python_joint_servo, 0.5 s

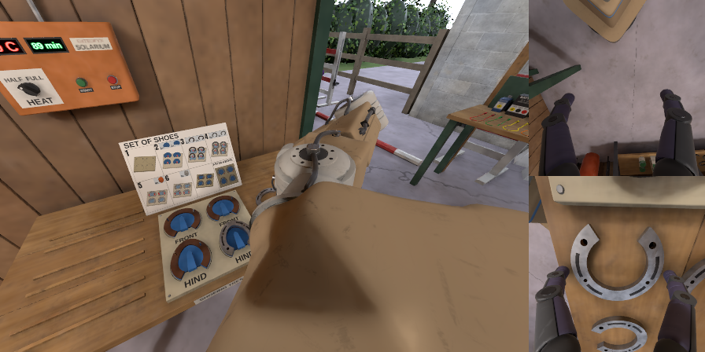R joints 83 113 -125 121 -50 -17 140, 86 -526 15, 0 0 -100, 66 -75 0, 126, tips 0 -79 144, 0 78 144. L joints 102 49 -119 124 -69 -5 111, 307 312 97, 0 0 -100, -63 77 0, 126, tips 0 74 147, 0 -73 147. Torso joints 537. Base. Head -75 39. Camera 39 -84 618, 20 -75 -63, -97 -26 0
right.servo_j([1.444, 1.966, -2.179, 2.103, -0.880, -0.298, 2.435])
right.gripper.move(0.126)
right.move_thumb(0.000, -0.079, 0.144)
right.move_index(0.000, 0.078, 0.144)
left.servo_j([1.776, 0.854, -2.071, 2.159, -1.206, -0.092, 1.943])
left.gripper.move(0.126)
left.move_thumb(0.000, 0.074, 0.147)
left.move_index(0.000, -0.073, 0.147)
torso.move(0.537)
base.move(0.000, 0.000, 0.000)
head.move(-1.310, 0.678)

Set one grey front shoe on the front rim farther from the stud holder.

right.servo_j([1.444, 1.967, -2.178, 2.104, -0.881, -0.298, 2.435])
right.gripper.move(0.122)
right.move_thumb(0.000, -0.070, 0.146)
right.move_index(0.000, 0.069, 0.147)
head.move(-1.308, 0.678)
